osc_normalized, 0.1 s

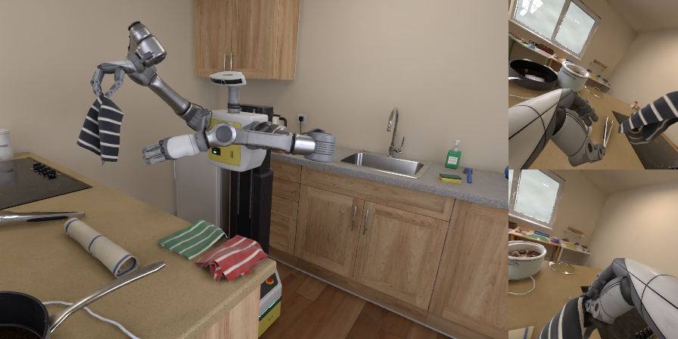R 702 -13 1333, 37 0 -93, 76 -58 31, 0, tips 18 45 132, 24 60 135, 7 60 134, -11 56 132. L 668 209 1170, 8 -91 -40, -100 -9 0, 42, tips 14 -22 134, 25 -80 135, 7 -80 135, -11 -81 131. Base. Camera 1222 1023 1400, -77 -58 -28, -61 79 4

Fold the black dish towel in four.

[0.000, 0.000, 0.000, 0.000, 0.000, 0.000, 1.00, 0.000, 0.000, 0.000, 0.000, 0.000, 0.000, 0.000, 0.000, 0.000, 0.000, 0.000, 0.000, 0.000, 0.000, 0.000, 0.000, 0.000, 0.000, 0.19, 0.000, 0.000, 0.000, 0.000, 0.000, 0.000, 0.000, 0.000, 0.000, 0.000, 0.000, 0.000, 0.000, 0.000, 0.000]
